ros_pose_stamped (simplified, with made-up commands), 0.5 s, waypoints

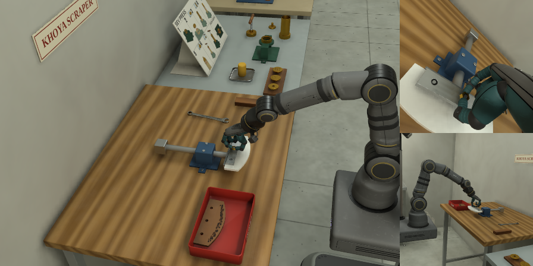R 514 -6 71, -1 1 -100, 97 -24 -1, 3, tips 14 28 90, 16 48 91, 6 37 53. Base. Camera 272 1031 1023, 25 -73 -63, -96 -28 -6
pose: {position: {x: 0.5142, y: -0.0060, z: 0.0712}, orientation: {x: -0.786, y: -0.618, z: 0.001, w: 0.008}}
gripper: {position: 0.0028}
thumb: {thumb_x: 0.0145, thumb_y: 0.0275, thumb_z: 0.0897}
index: {index_x: 0.0161, index_y: 0.0484, index_z: 0.0913}
middle: {middle_x: 0.0055, middle_y: 0.0375, middle_z: 0.0529}
base: {forward: 0.0000, left: 0.0000, turn_left: 0.000}

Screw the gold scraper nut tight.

pose: {position: {x: 0.5124, y: -0.0073, z: 0.0721}, orientation: {x: -0.991, y: -0.130, z: 0.001, w: 0.003}}
gripper: {position: 0.0000}
thumb: {thumb_x: 0.0155, thumb_y: 0.0334, thumb_z: 0.0873}
index: {index_x: 0.0169, index_y: 0.0423, index_z: 0.0883}
middle: {middle_x: 0.0055, middle_y: 0.0375, middle_z: 0.0527}
base: {forward: 0.0000, left: -0.0001, turn_left: 0.000}
